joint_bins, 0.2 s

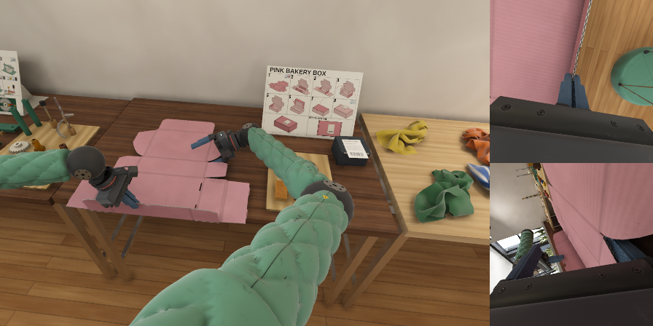R joints 59 31 -76 58 140 -78 -13, 875 -121 847, -31 88 -36, 12 -33 -93, 110. L joints 52 42 -77 119 56 -72 -17, 621 38 854, 14 -31 -94, -99 0 -15, 2. Torso joints 765. Base. Camera 128 -333 1528, 73 4 -68, 9 -100 3

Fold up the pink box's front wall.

128 128 128 128 128 128 128 254 122 131 124 140 94 133 136 1 128 128 128 128
